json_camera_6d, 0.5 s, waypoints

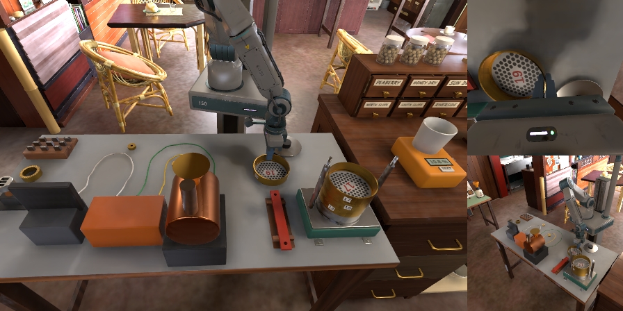R 128 1 921, -4 72 69, -4 -69 72, 3. Base. Camera 659, 3 -72 -69
{"arm": {"position": [0.128, 0.001, 0.921], "rotation": [-0.998, -0.006, -0.056, -0.036, -0.690, 0.723], "gripper": 0.003}, "base": [0.000, 0.000, 0.000]}

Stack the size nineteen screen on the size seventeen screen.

{"arm": {"position": [0.137, -0.046, 0.874], "rotation": [-0.999, -0.004, -0.054, -0.037, -0.688, 0.725], "gripper": 0.000}, "base": [0.000, 0.000, 0.000]}
